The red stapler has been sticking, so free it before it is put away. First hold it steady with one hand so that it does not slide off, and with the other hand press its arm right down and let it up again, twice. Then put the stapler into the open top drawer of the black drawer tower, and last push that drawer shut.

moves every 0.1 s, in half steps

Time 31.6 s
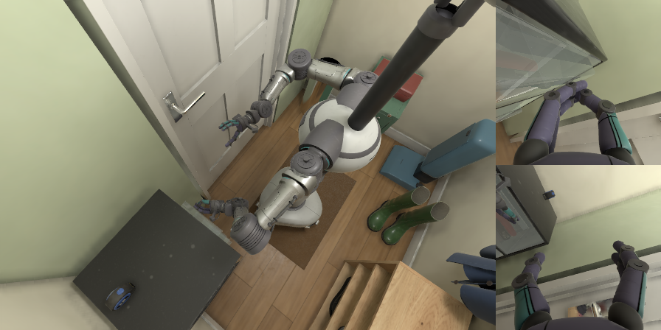C568 R483669347427495432489402519076t500456596i508543597m492543597e550660417 L453716298402518511493425566000t500496592i508504594m492503595e503660267

Lt500508503i500493503
hold
Li500493503m500494503
L496500495t500507503i500494503
L495500494t500506503m500494503
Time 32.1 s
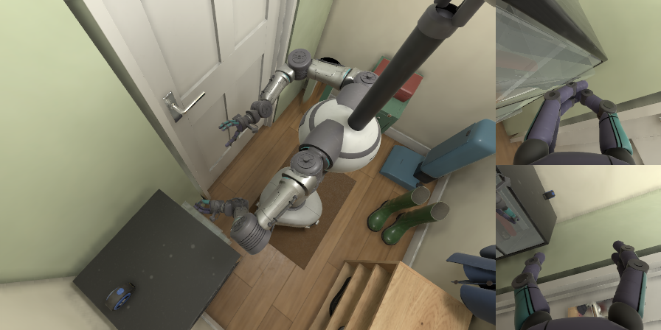C568 R483669347427495432489402519076t500456596i508543597m492543597e550660417 L453716298402518511493425566000t500496591i508505594m492504594e503660267

L495498494t500506503
hold
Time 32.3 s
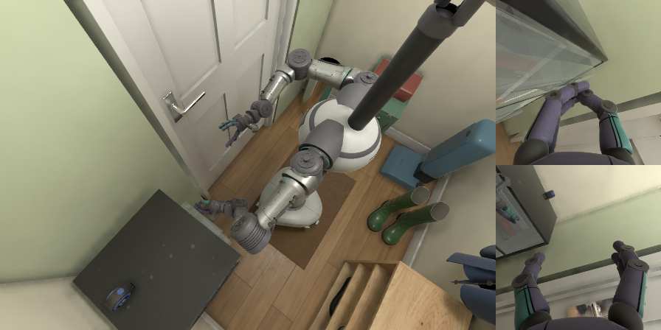C568 R483669347427495432489402519076t500456596i508543597m492543597e550660417 L453716298402518511493425566000t500497591i508506593m492504594e503660267

hold
hold
Lt500507503
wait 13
Li500491505
hold
hold
Lt500507503
Lm500492504
hold
Lt500507503
hold
Lt500507503
hold
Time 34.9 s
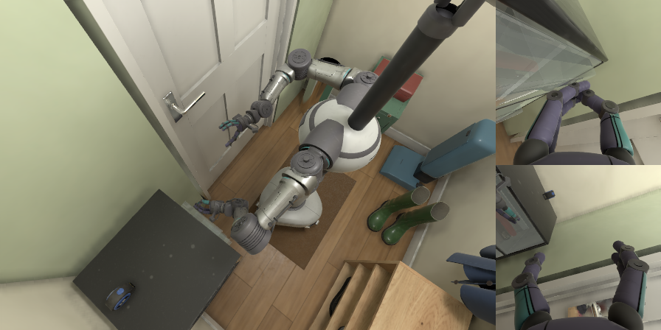C568 R483669347427495432489402519076t500456596i508543597m492543597e550660417 L453716297402518511493425566000t500498591i508507593m492505594e503660267

L504496508t500511504i500487506m500488505
L518488529t500528508i500469509m500470509
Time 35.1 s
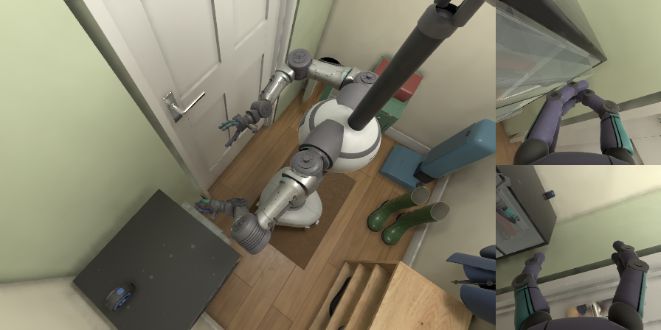C568 R483669347427495432489402519076t500456596i508543597m492543597e550660417 L454715299402518510493426566000t500498591i508505595m492505594e503660267

L534482554t500547506i500453506m500453506
L546478568t500552503i500448503m500447501
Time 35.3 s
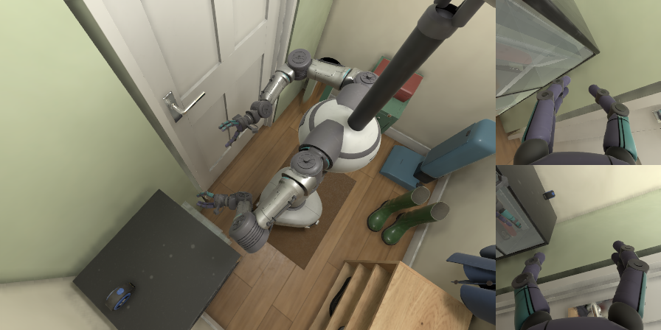C568 R483669346427495432489402519076t500456596i508543597m492543597e550660417 L457714303402518510493425566022t500518598i508486602m492484603e502660268

L550478570i500464495
L545480567
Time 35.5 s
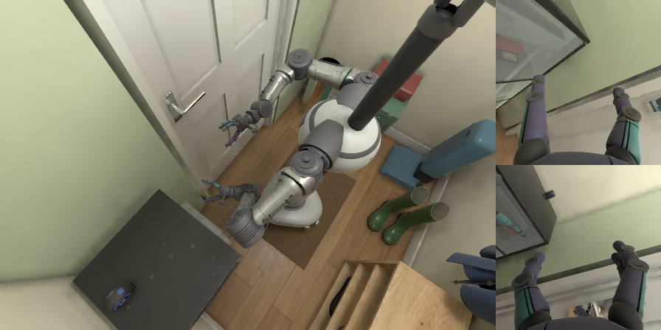C568 R483669347427495432489402519076t500456596i508543597m492543597e550660417 L463711313402518511493425566083t500549596i508454599m492453599e500661271

L539482557i500493497
L534484548m500498499
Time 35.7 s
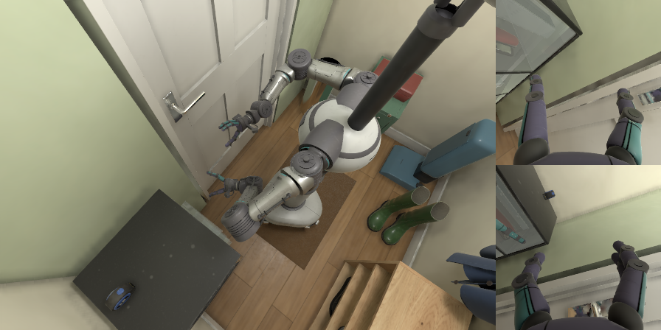C568 R483669347427495432489402519076t500456596i508543597m492543597e550660417 L467710317402518510493426566083t500551595i508453599m492450598e496663275

L525488534
L511494516t500500501
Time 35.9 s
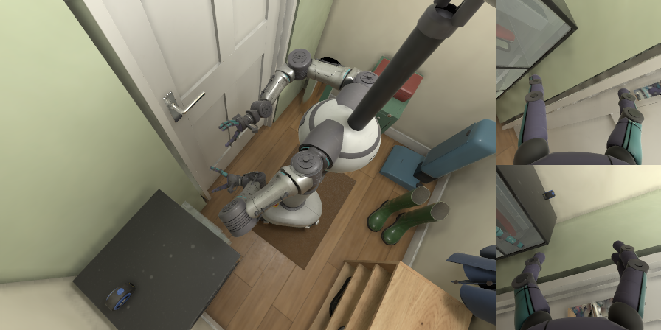C568 R483669347427495432489402519076t500456596i508543597m492543597e550660417 L469708321402518511493426566083t500552595i508453599m492450597e494664278

Lt500499501
hold
L500500500
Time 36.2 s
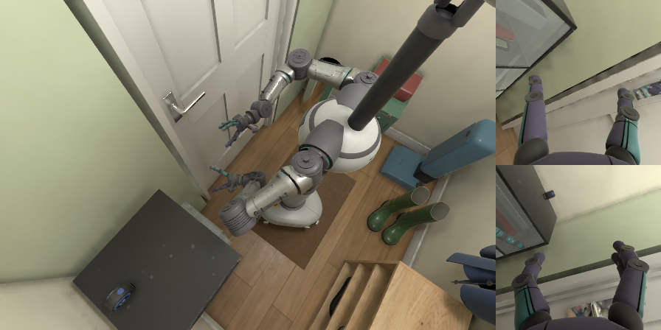C568 R483669347427495432489402519076t500456596i508543597m492543597e550660417 L470708322402518511493426566083t500551596i508452599m492450597e494664279

Li500498498
hold
Lm500501499
Li500498498
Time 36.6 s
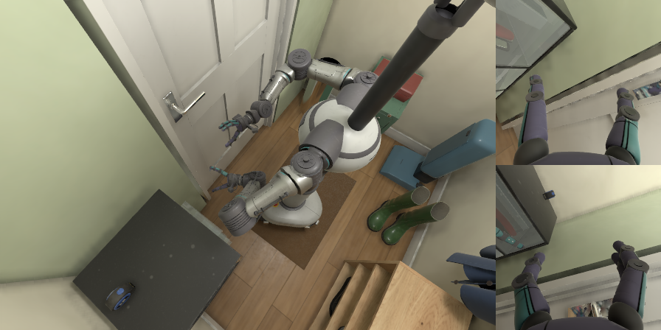C568 R483669347427495432489402519076t500456596i508543597m492543597e550660417 L470708322402518511493426566083t500550596i508453599m492450597e494664279

Li500497498
hold
